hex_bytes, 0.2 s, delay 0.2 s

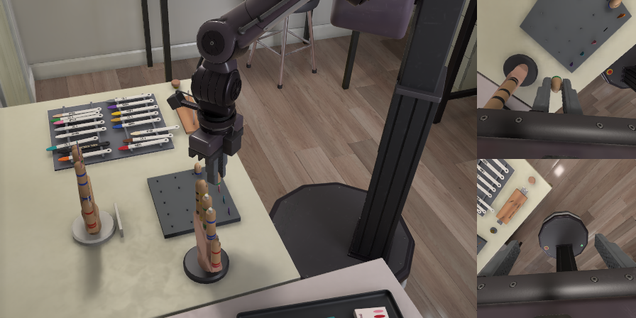R -32 483 1325, 0 100 0, 37 0 93, 110. L -22 693 747, 0 100 0, 56 0 83, 16. Base. Camera 1626, 2 66 75, 100 -3 0

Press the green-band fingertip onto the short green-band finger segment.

80080080080080080000076170462E805805905FFF800800800
